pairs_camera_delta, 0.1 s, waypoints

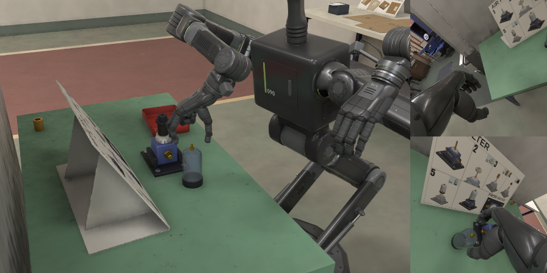R -36 4 1119, 0 89 45, -100 0 1, 68, tips 15 5 125, 24 88 125, 6 88 126, -10 42 63, -21 40 57. L 298 18 870, 0 89 46, 82 -26 51, 52, tips 15 -13 124, 21 -80 125, 4 -80 125, -12 -81 122, -28 -83 109. Base. Camera 652, 0 -89 -45

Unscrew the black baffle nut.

R: position x=-8 y=-33 z=-5 rotation rx=+0.1 ry=+18.7 rz=+9.5 grip=-11 thumb thumb_x=+0 thumb_y=+7 thumb_z=+0 index index_x=+0 index_y=-9 index_z=+0 middle middle_x=+0 middle_y=-9 middle_z=+0 ring ring_x=+0 ring_y=-1 ring_z=+3 little little_x=+0 little_y=+0 little_z=+2 | L: position x=+0 y=-1 z=+0 rotation rx=-0.1 ry=+0.0 rz=+0.0 grip=+1 thumb thumb_x=+1 thumb_y=+0 thumb_z=+0 index index_x=+0 index_y=+0 index_z=+0 middle middle_x=+0 middle_y=+0 middle_z=+0 ring ring_x=+0 ring_y=+1 ring_z=+0 | base forward=+0 left=+1 turn_left=+0.0
